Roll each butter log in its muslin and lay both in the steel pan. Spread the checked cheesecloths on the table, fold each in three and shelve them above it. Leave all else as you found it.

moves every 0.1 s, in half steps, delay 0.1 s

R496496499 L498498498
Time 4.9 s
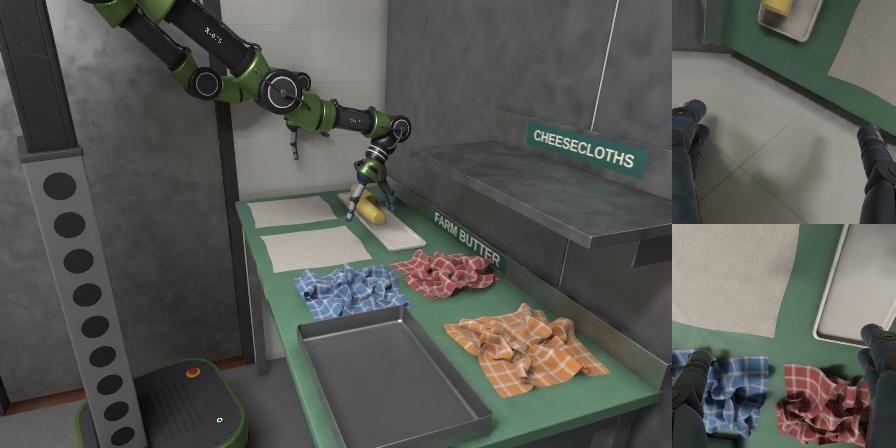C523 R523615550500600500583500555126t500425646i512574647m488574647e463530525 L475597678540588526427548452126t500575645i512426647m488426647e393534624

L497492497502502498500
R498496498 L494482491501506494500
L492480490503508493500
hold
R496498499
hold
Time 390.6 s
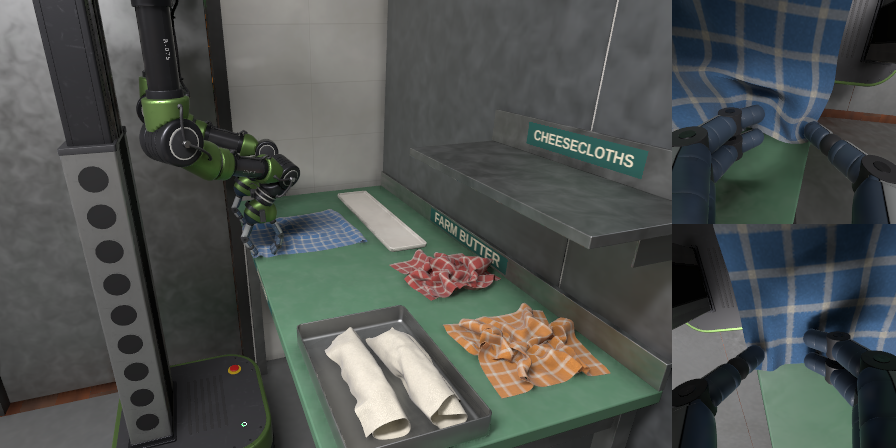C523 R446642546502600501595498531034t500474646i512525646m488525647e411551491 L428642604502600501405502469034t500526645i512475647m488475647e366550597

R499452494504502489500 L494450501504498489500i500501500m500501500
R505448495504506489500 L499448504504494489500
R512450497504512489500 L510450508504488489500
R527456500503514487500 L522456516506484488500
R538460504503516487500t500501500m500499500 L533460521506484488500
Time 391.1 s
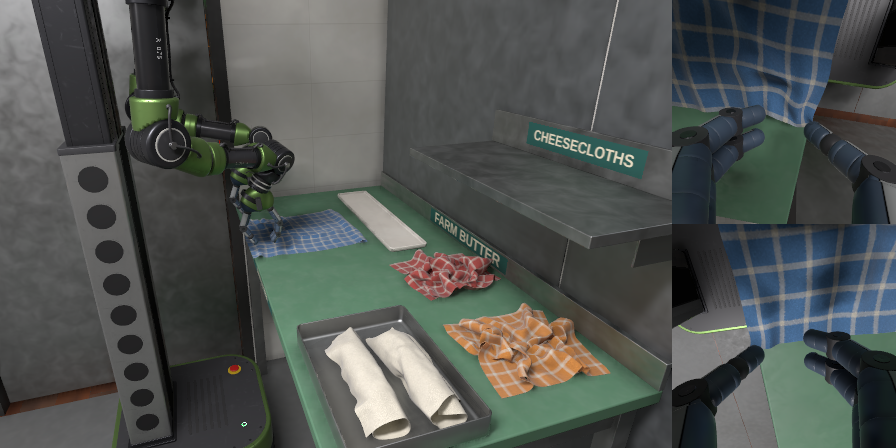C523 R447632545510599503596490527034t500474646i512525646m488525647e407551485 L428632605510599503407510465033t500526645i512476647m488476647e359549596

R551464507503516487500i500499500 L543464529506484488500t500499500
R559468509501516487500 L550468532506484488500
R558476510502514489500 L550476532504486489500
R547482510502510491500 L543484525504490491500
R528490506501506494500 L526490517
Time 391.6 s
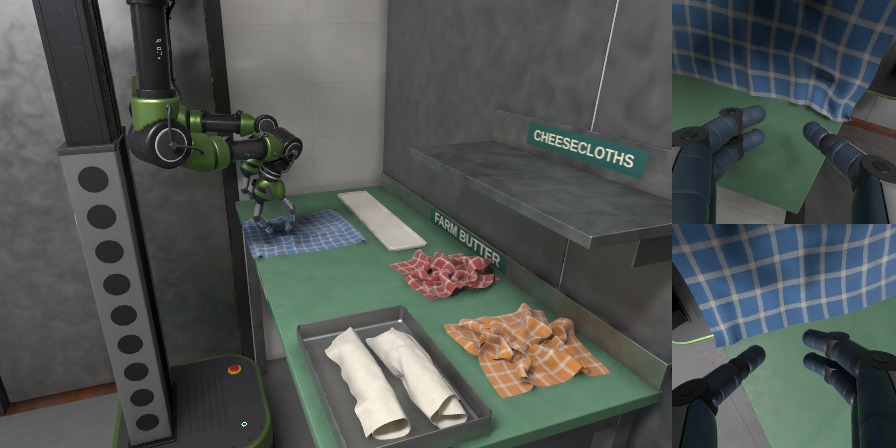C523 R459625547519598503597481516032t500475646i512524646m488524647e407551487 L438625612517598509413519455032t500525645i512476647m488476647e361549595

hold
hold
hold
hold
hold
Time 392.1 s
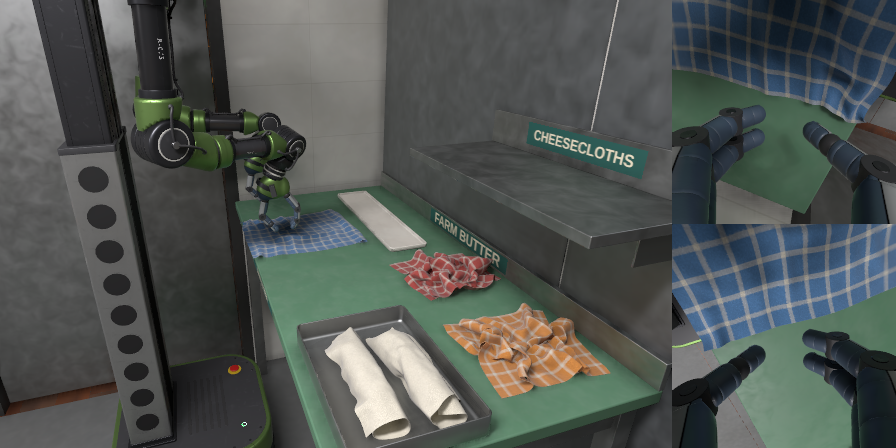C523 R462624548521598503597479514032t500475646i512524646m488524647e408551488 L441624613519598510414521454032t500525645i512476647m488476647e363550595

L498500498
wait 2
R485500497501498496500 L484500491501502496500
R468502493502494491500t500498500i500501500m500501500 L468502485504504491500t500501500i500499500m500499500
R446504489504490483500 L447506475507508484500
R431508487505488478500t500498500i500502500m500502500 L436508469510512479500t500502500i500498500m500498500
R427514486506486474500 L433514468511514475500m500498500
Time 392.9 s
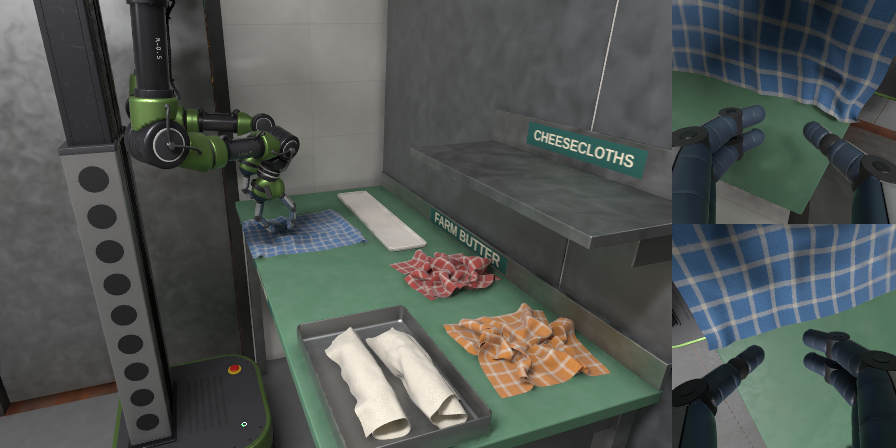C523 R458625547525597504595475516034t500474646i512525646m488525647e405550484 L437625611523597511414525457033t500526645i512475647m488475647e357548594

R431518487506484474500t500498500i500502500m500503500 L438518469510516473500t500502500i500498500m500497500
R440522487508484474500i500502500m500502500 L445524473510516473500i500498500m500498500
R448526489508484474500 L452526476510516473500t500502500
R455534490508488474500 L459532481510512473500
R461542492508492474500 L465540481510508473500
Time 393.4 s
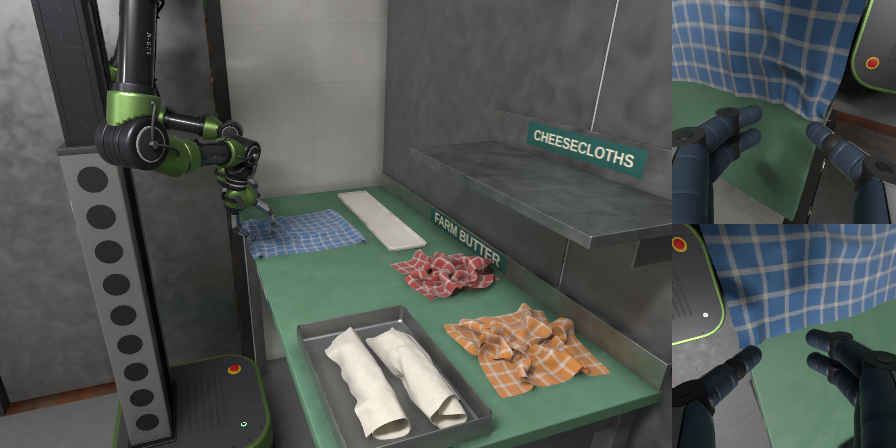C523 R444628545543590512586456525039t500471646i512527646m488527647e402546467 L424629605542590515416544469038t500528645i512473647m488472647e336540596

R468552493508496474500 L472552486510504473500
R474560495508498474500 L479560488508502474500
R483564496508498480500 L486564493505500478500
R491564498505498487500 L493562497503500485500
R498554500 L500554498
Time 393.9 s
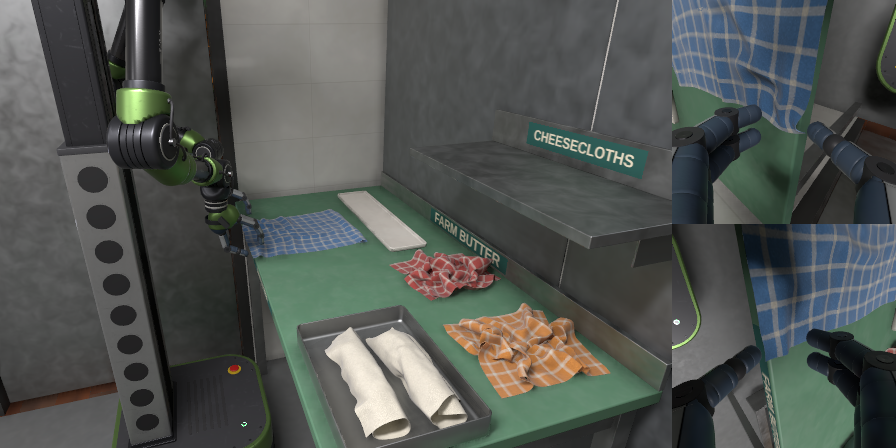C523 R438639543559579518575438525039t500471646i512528647m488528647e411545461 L419640602558579519425561476040t500529645i512472647m488472647e330536609

R502542500502500498500 L502542500
R502524498 L500526498
R500512498
hold
hold
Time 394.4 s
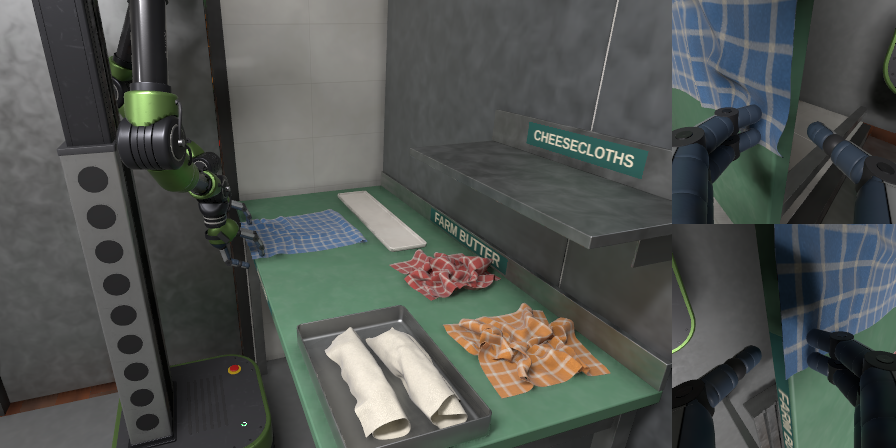C523 R438647543561577520573436524039t500471646i512528647m488528647e412546465 L419648602561577520427564476040t500529645i512472647m488472647e334538611

hold
hold
hold
R502500502 L502500502
hold
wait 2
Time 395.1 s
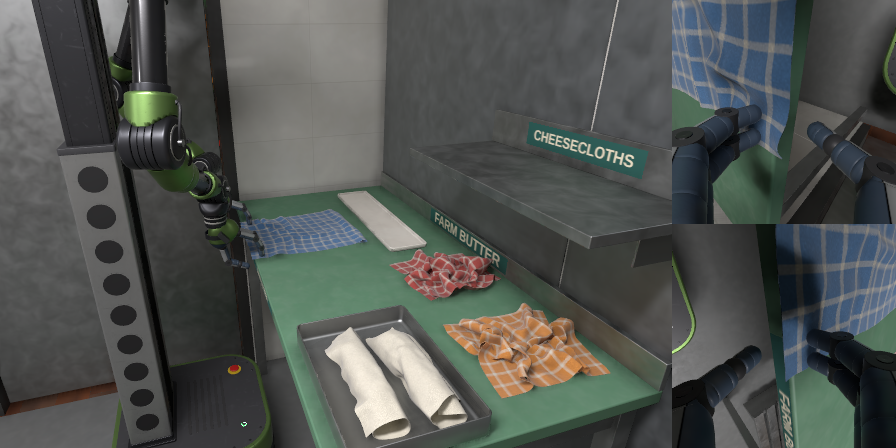C523 R438648544561577520573436524039t500471646i512528647m488528647e412547465 L419648602561577520427564476040t500529645i512472647m488472647e334538610

R502500500t500501500m500499500 L502500500t500498500i500502500m500502500
R502500502t500505499i500497500m500496499 L504500501t500496499i500504499m500503499
R504498501t500504500m500496500 L504498501t500497500i500504500m500503500
R504496501t500504499m500496499 L504496501t500497499i500503499m500503499
R504496501t500510497i500492498m500491498 L504496501t500491498i500508498m500508498
R504496501t500505500i500495500m500495500 L504496501t500496500i500505500m500504500
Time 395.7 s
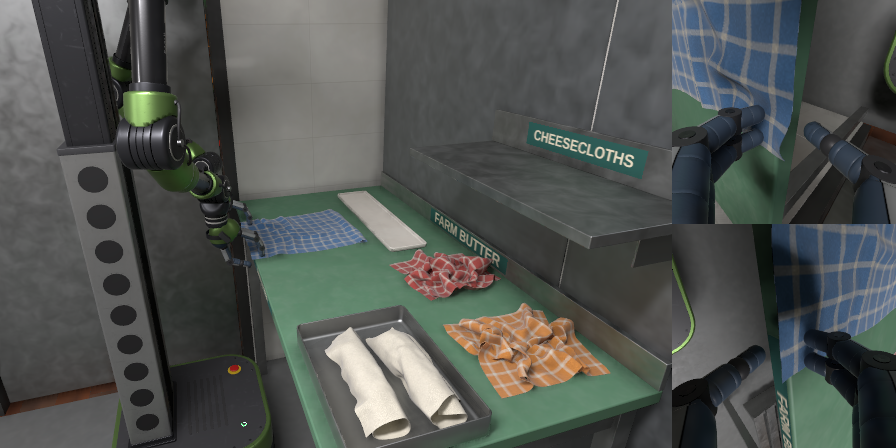C523 R439647544561577520573436524032t500475645i512525646m488524647e412547465 L420648602561577520427564476033t500526645i512476646m488475646e334538609

R504496501 L504496501t500498501m500503501
R504496501t500499501i500500501m500500501 L502496502t500499502i500503501m500502501
Rt500507498i500494499m500494499 L500496500t500497501i500504501m500503501
R500496500t500504500i500496500m500495500 L498496500t500496500i500504500m500504500
R498494498t500503501i500496500 L496496499t500495500i500504500m500505500
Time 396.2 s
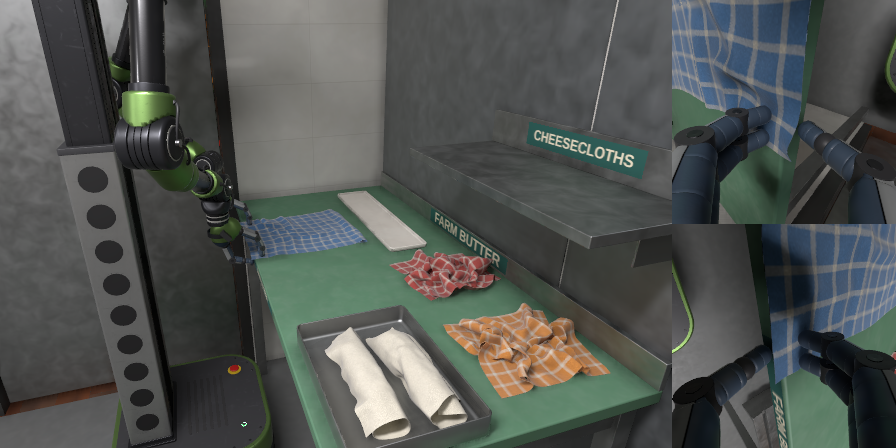C523 R439647544561577520573436524021t500481645i512520646m488519646e411547465 L421647603561577520427564476022t500520645i512481647m488480646e334538608

R496494499t500496501i500497500m500496500 L496496499t500496499i500504499m500503499
R496496499i500496500m500495500 L495496497t500490496i500509497m500508497
R496496499i500496500m500495500 L497496497t500496500i500505500m500505500
R496496499i500496500m500496500 L498496498m500503501
R496496499i500496500m500495500 L496496499t500500502i500503501m500502501
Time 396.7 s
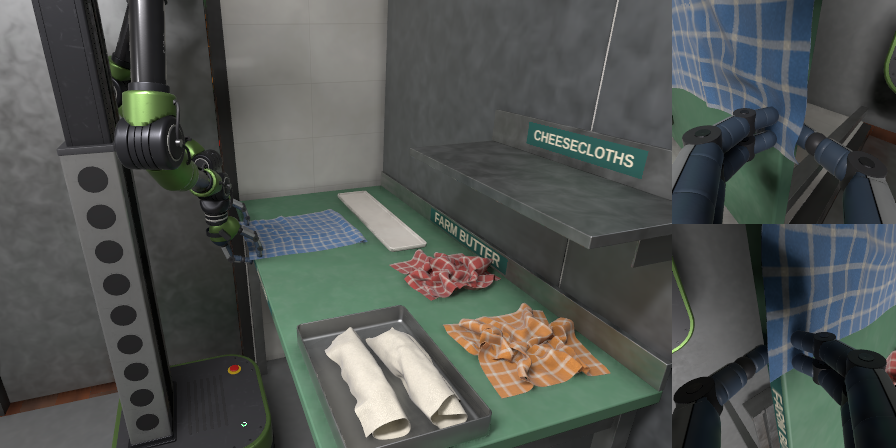C523 R439646544561577520573436524016t500480645i512514646m488513647e411546464 L420646602561577520427564476006t500511643i512487646m488488645e333538610

R495496497i500496500m500495500 L496496499t500497501i500505500m500504500
R495496497i500496500m500495500 L495496497t500496500i500505500m500505500
Ri500496500m500494499 Lt500496500i500506499
Ri500496500m500494499 Lt500495500i500506499m500504500
Ri500496500m500494499 L498500500i500506499m500505500
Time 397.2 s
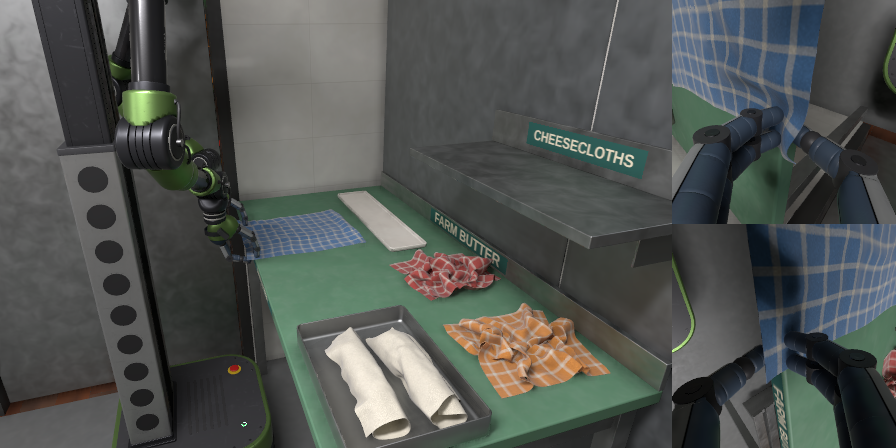C523 R438645544561577520573436524011t500480645i512508646m488508647e412546463 L419645602561577520427564476000t500509645i512491647m488491647e332537611

Ri500496500m500494499 Lt500495500m500505500
Ri500495500m500498499 Lt500499499i500502499m500506499
Ri500495500 Lt500494497i500506497m500506497
Rt500503499i500497498m500495498 Lt500492496i500507497m500507497
Rt500511496i500491495m500490496 L500502500500500500500t500491496i500508497m500508496
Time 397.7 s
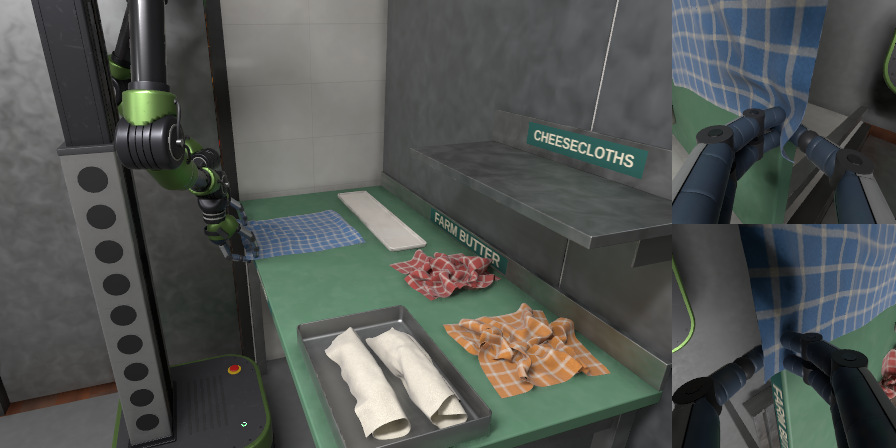C523 R438644544561576520573436524009t500480645i512506648m488506647e412546463 L419645602561577520427564476000t500507646i512493647m488493647e332537611

Rt500518493i500485492m500485493 Lt500492497i500507498m500507498
Rt500518492i500484492m500483491
Rt500513494m500484492
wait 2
R504496499499500504500 L502492502498500502500
R506484501497500507500 L505482503497500507500
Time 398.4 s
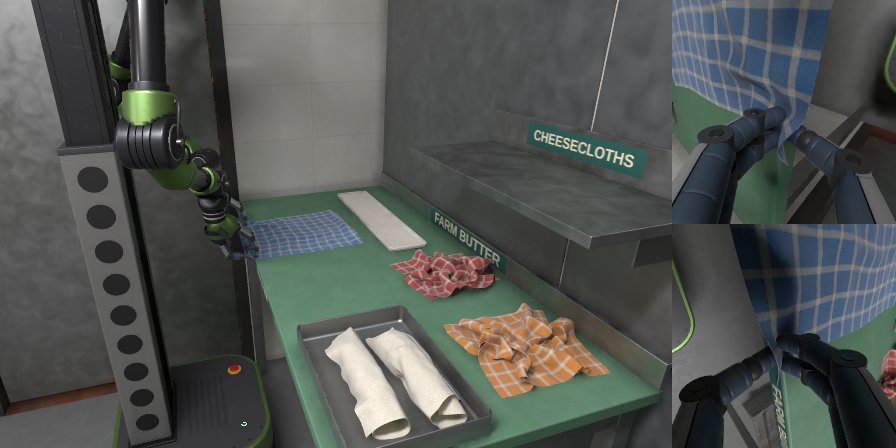C523 R438644544561576520573435524000t500488642i512502645m488503646e412546463 L419645602561576520427564476000t500507646i512493648m488493647e332537612

R513468501496500511500 L512466506496500511500
R517456504495500515500i500487493 L516456507495500515500m500506497
R524452505496500517500 L522452507496500517500t500492496i500507497
R528454508496500517500 L525454509496500517500t500491496i500508497m500507497
R533458509494500518500 L529458510496500517500t500490495i500508496m500508496
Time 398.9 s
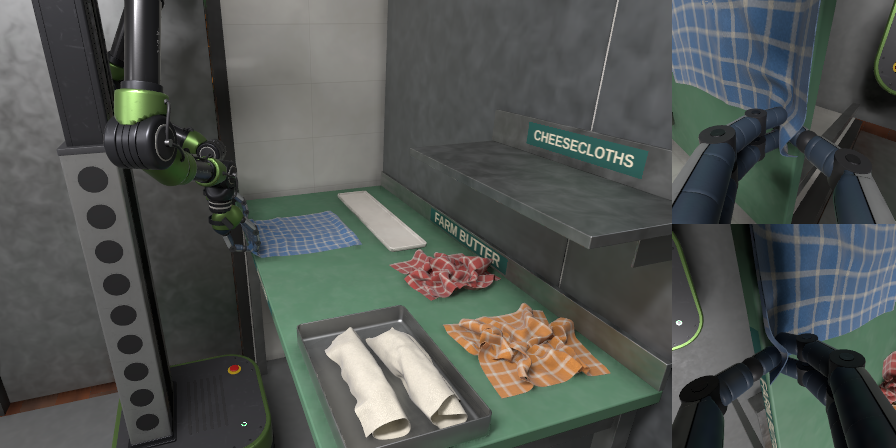C523 R440638544554582518578443525000t500489642i512501645m488500645e407546462 L421638603555582518422558474000t500506646i512494647m488494647e331537603

R538462512494500518500 L534460513494500518500i500509496
R543464511494500518500 L540462516494500518500t500489495m500509496
R548464512494500518500 L543464517494500518500t500488495i500510496m500510496
R550466511493500516500 L547468516494500520500t500487494i500510495m500510495
R552470513494500518500 L549472516494500520500i500511495m500511495
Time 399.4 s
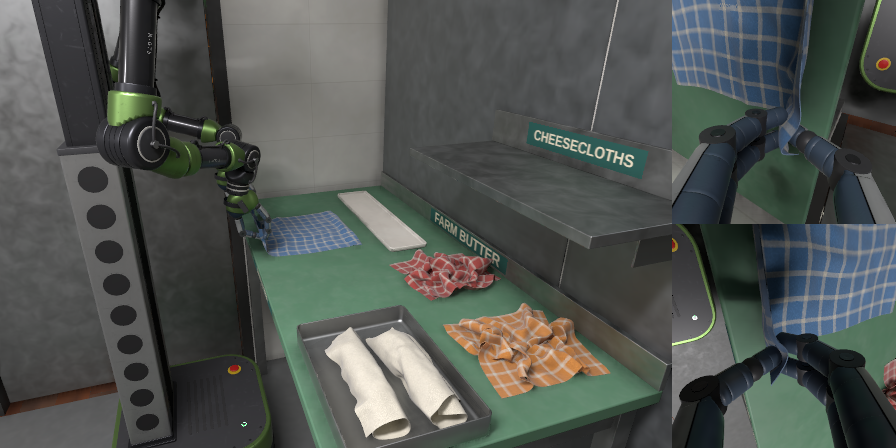C523 R448630546543589515585455528000t500489641i512501645m488500645e401547470 L428630605544589514416546472000t500506645i512494647m488494647e338541596

R552476513492500518500 L551476515494500520500t500486493
R554482514492502518500 L549482518496500517500t500485492i500512494m500512494
R553490515493502516500 L549490518496500517500i500513494m500513494
R553498515493502516500 L549498516496500517500t500484491i500514493
R551506515493500514500 L551504515496500517500t500483491m500514493
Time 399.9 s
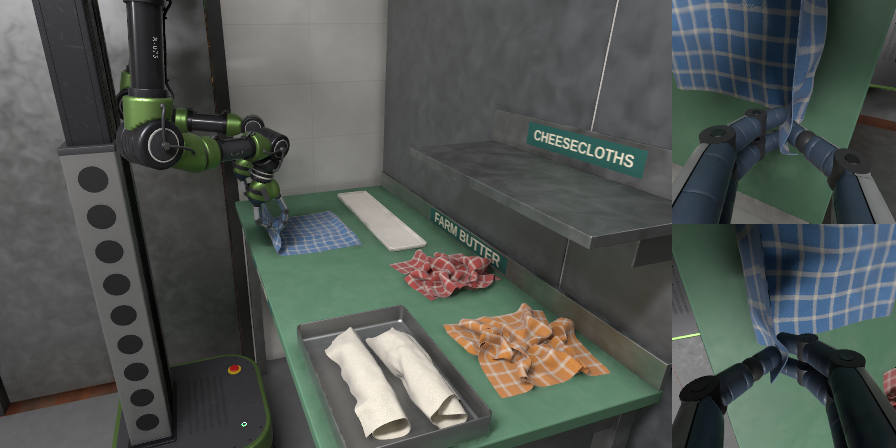C523 R459625549531595510590468529000t500489641i512501645m488500645e405550483 L438625609531594510410533471000t500505645i512495647m488494647e353547595

R551512515493500514500 L551512515495500515500i500515493
R551516515495500513500 L551518515495500515500t500482490m500515493
R551520515495500515500 L549522516495500515500t500481489i500516492m500516492
R548524514495500515500i500487493 L546524514495500515500i500517492
R544526513495500515500 L542526513495500515500t500480488i500517491m500517491
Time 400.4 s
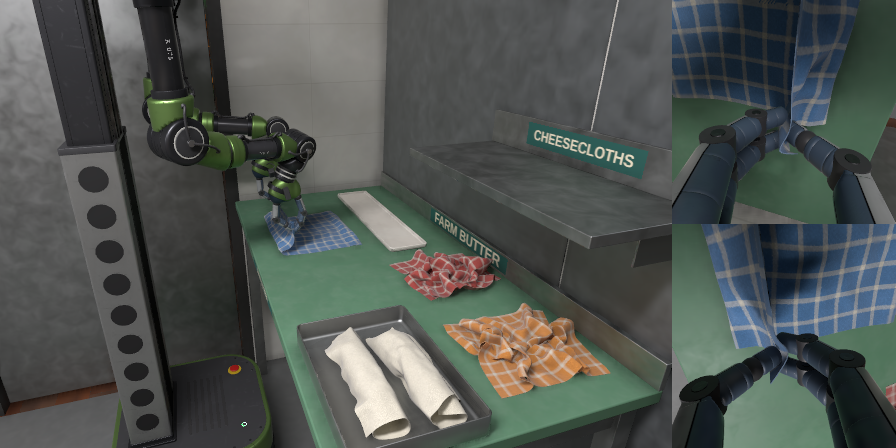C523 R470628553520598506593479530000t500489641i512501645m488500645e415551495 L449628612520598506407521470000t500505645i512495647m488495647e371551598

R540530512495500515500 L538530512495500515500
R535534511495500513500 L535532511495500515500
R533538509495500513500 L533538509495500513500
R530542508495500513500 L528542508495500513500
R524538507497500513500 L522538505497500513500
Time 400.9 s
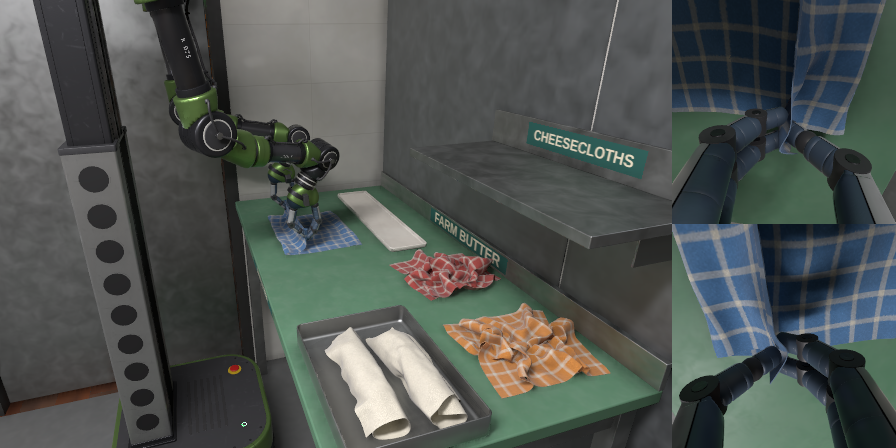C523 R479635555509600502595491531000t500489641i512501645m488499645e428549506 L457635615508600502405509469000t500504645i512495647m488495647e389551601

R517530504496500511500 L515530505498500511500
R509518502 L509518502
hold
hold
hold
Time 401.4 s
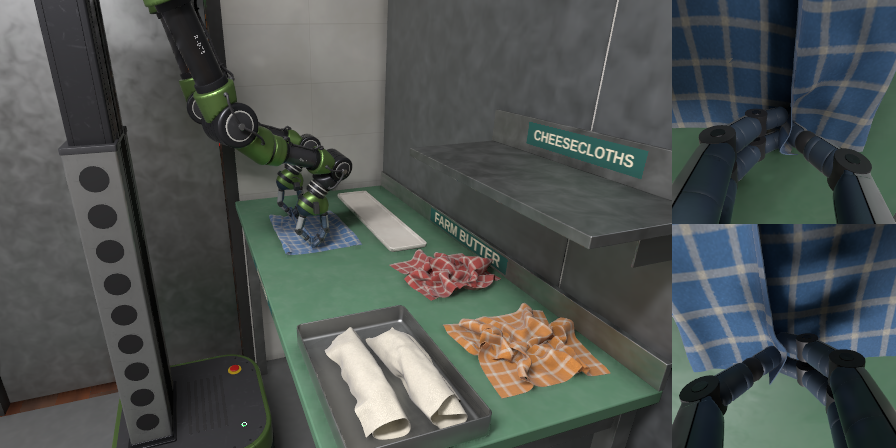C523 R482641556502600500595499531000t500489641i512501645m488499645e437546513 L461641616502600501405502469000t500504645i512495647m488495647e399549604

hold
hold
hold
R502498500 L502500500m500516492
R502498500t500508498i500493496m500494497 L504498501t500486492i500512494m500512494
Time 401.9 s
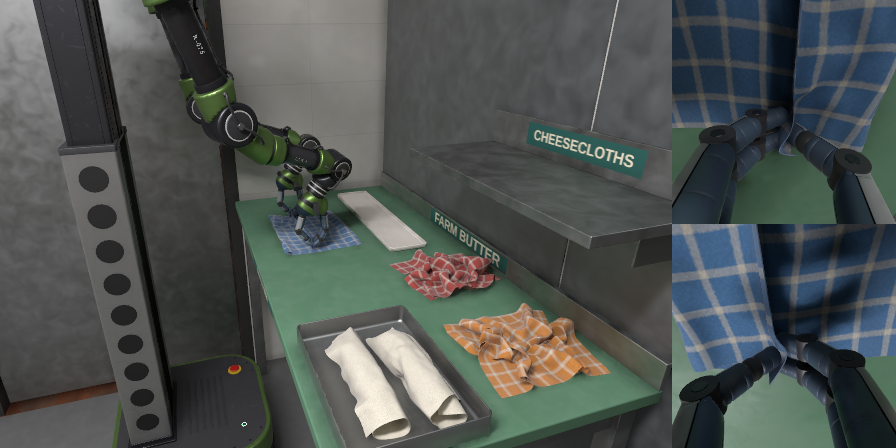C523 R482641556502600500595498531000t500489641i512501645m488499645e438546513 L460641616502600501405502469000t500504645i512495647m488495647e399549604

R504498501t500501502i500504500m500505500 L504498501t500500498i500500498m500500498
R506500501t500495504i500513501m500514502 L507498503t500505501i500497500m500497500
R509500502t500492504i500515501m500516501 L507498503t500514501i500488500m500488500
R509498502t500494502i500511501m500512501 L509498502t500509502i500493501m500493501
R507498503t500493501i500509501m500510501 L506500501t500512500i500488500m500488500
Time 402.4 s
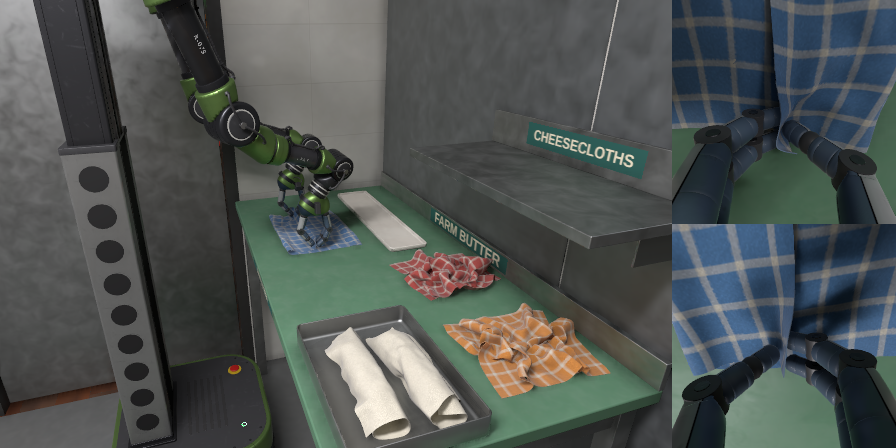C523 R483641557502600500595498531007t500486645i512511646m488510646e439546514 L462641616502600501405502469001t500510645i512491646m488491646e401549604

R504498501t500496500i500504500m500505500 L506500501t500503500i500496500m500496500
R504498501t500494500i500506500m500506500 L504500501t500507500i500492500m500492500
R507498503t500497500i500504500m500503500 L507498503t500504500i500496500m500496500
R511498502t500496500i500505500m500504500 L509498502t500505500i500495500m500495500
R513500503t500497500m500503500 L515498503500500498500t500503500i500497500
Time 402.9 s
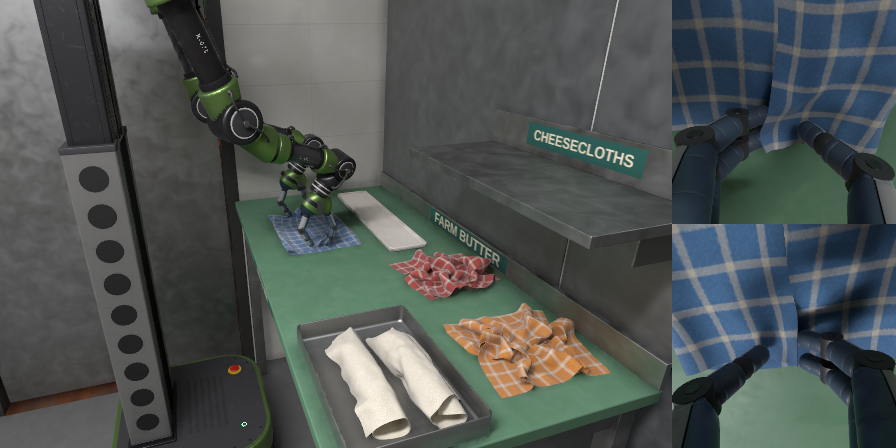C523 R485641557502600500595498531026t500478646i512521647m488521646e440545515 L463641617502600501405502469025t500522646i512480647m488479647e403548604

R517500502502500498500m500503500 L517498504t500503500i500497500m500497500
R517500504t500498500i500502500 L517498504i500497500
R517498504 L517498504502500498500t500502500i500498500m500498500
R517498504502500498500m500501500 L517498502
L511500502
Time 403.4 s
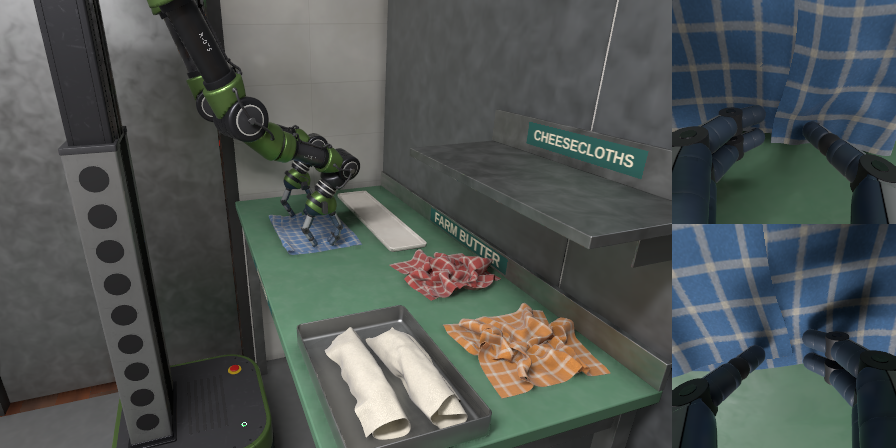C523 R489641558503600501595497531033t500474646i512525647m488524647e444544517 L467641618503600501405503469033t500526646i512475647m488476647e406548605

hold
R500498500
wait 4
R498498498 L498498498
hold
hold
R495502497498500502500 L495502497498500502500
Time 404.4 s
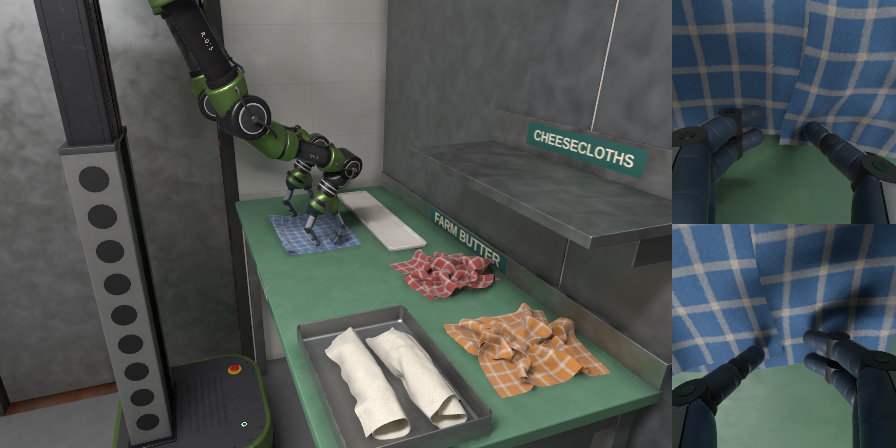C523 R490641559503600501595496531033t500474646i512525647m488525647e445543518 L469641618503600501405503469034t500526646i512475647m488475647e407547606

R495506497 L495506497
R495510497499500504500 L495510495499500504500
R496510499499500504500 L497510497499500504500
R496506499499500504500
hold
